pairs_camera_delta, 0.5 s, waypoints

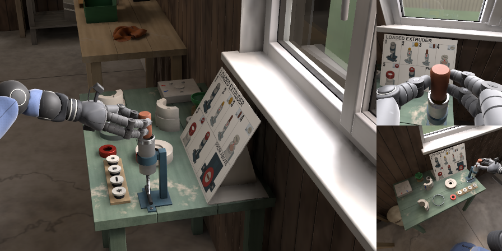R -133 -10 1566, 90 16 40, 30 45 -84, 29, tips 0 -26 176, 15 26 178, -15 26 178. Base. Camera 990, 0 -88 -47

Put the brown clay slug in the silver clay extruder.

position x=+0 y=+14 z=+8 rotation rx=-0.1 ry=+0.0 rz=+0.1 grip=-15 thumb thumb_x=+0 thumb_y=+11 thumb_z=-3 index index_x=+0 index_y=-9 index_z=-2 middle middle_x=+0 middle_y=-8 middle_z=-2 | base forward=+0 left=+0 turn_left=+0.0
